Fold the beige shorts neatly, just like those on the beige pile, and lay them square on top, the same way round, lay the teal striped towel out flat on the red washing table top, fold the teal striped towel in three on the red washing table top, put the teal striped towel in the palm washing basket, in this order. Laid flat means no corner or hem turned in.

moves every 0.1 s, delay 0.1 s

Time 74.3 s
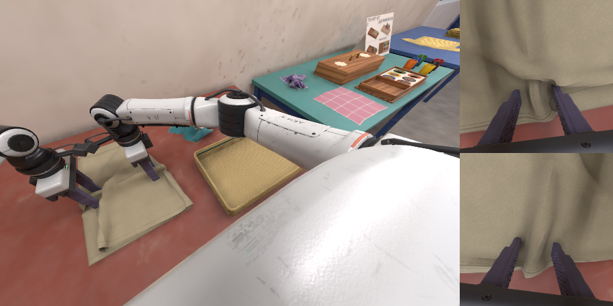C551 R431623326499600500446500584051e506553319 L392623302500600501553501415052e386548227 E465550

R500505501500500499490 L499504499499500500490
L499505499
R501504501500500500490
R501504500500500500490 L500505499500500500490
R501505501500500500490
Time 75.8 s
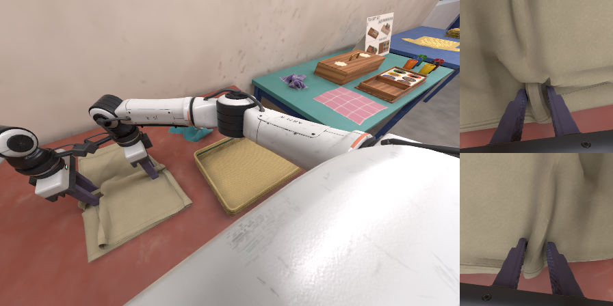C551 R431623326500600500447500585034e505553318 L392623302500600501553501415033e386548227 E465550

R501505501500500500490 L499505500499500500490
hold
R500505501500500500490 L499505499500500500490
R500505501500500500490 L500505499500500500490
R500505501500500499490 L499506499499500500491
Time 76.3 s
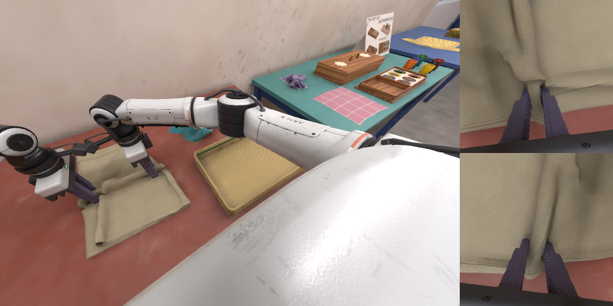C551 R431623326500600500446500584025e505553319 L392623302500600501553501415017e386548227 E465550

R500505501500501499490 L499506499499500500491
R500505501500501500492 L499508498499500500494
R501505501500500500492 L499507498499500500494
R501505501499500500494 L499507497499500500494
R501505501499500499494 L499506498499500500494
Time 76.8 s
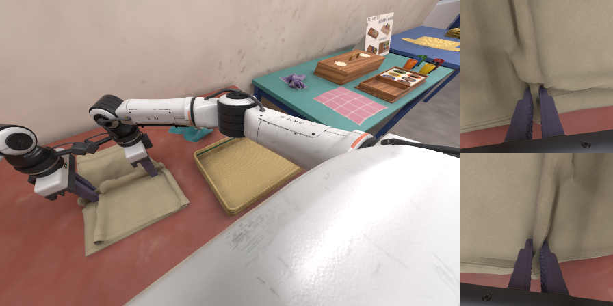C551 R430623326500600500446499584012e505553318 L392622302500600501553501415010e386547227 E465550

R501505500500500499494 L499506498499500500495
hold
L499505498
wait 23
R501500500 L499499498
R501494500 L499493498
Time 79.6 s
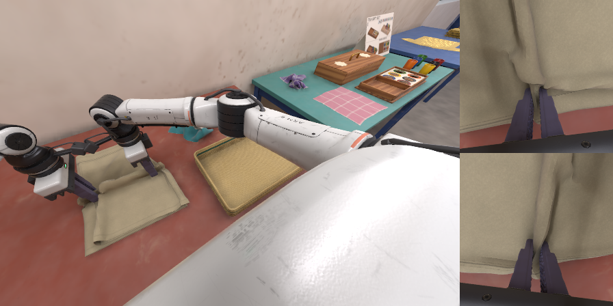C551 R431623326500600500446500584011e505553318 L392622302500600501553501415010e386547227 E465550

R501485501 L499485499
R500477501 L499477500
R500474500 L500474500
R501474500 L500475499
R500474500 L499474500
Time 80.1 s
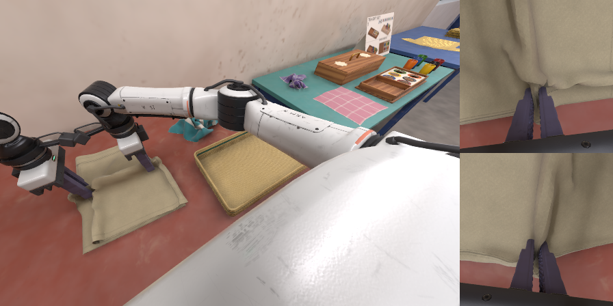C551 R431614326500600500446500584008e506549319 L392613302500600500553500415009e385543226 E465550

R500475500 L500475500
R500475500 L500475500
R501475500 L500475500
R500475500 L500475500500500501500e501485500
R500474500501500500500 L500475500501500501500
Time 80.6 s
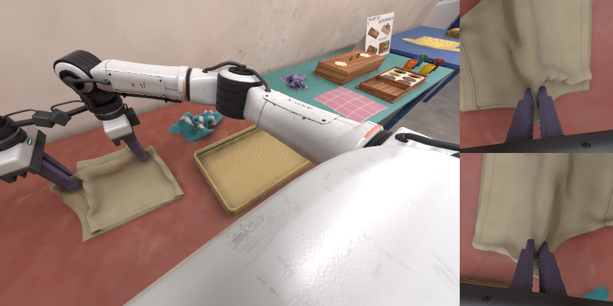C551 R431600326500600500446500584008e505541320 L392599302500600501553501415009e385537227 E465550

R500475500503500502500 L500475500503500502500
R500475500505500503500 L500475500504500503500
R501475499505500503500 L500475499504500503500
R502474499505501503500 L501475498504500503500
R502475498504501503500 L502475497505500503500
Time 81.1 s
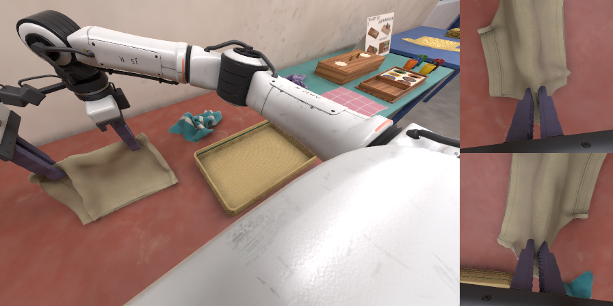C551 R431586326496600506446493584008e507534321 L392585302495600506553508416009e384531224 E465550

R502475497504500502500 L502475497505500503500
R502475497504500502500 L502475496504500502500
R503475496504500503500e507481502 L502475495503500502500
R503475495504500503500e507479501 L503475496504500503500e499487492
R504475496504500502500e506479499 L503475496504500503500e499487492
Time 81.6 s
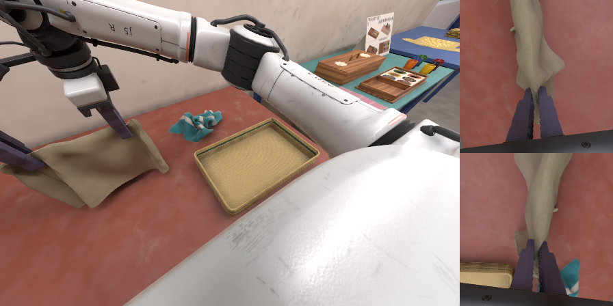C551 R432572324490598515448483583008e510526323 L393571300490598515553518417009e383526219 E465550

R503476495504500502500e506478498 L503476495504500502500e499489493
R503476495504500502500e506480498 L503476495503500502500
R503475495504500502500e505483497 L503475494503500503500
R504475495504501502500e506481496 L504475495504500503500
R504475495504500502500e507478495 L503475495504500502500
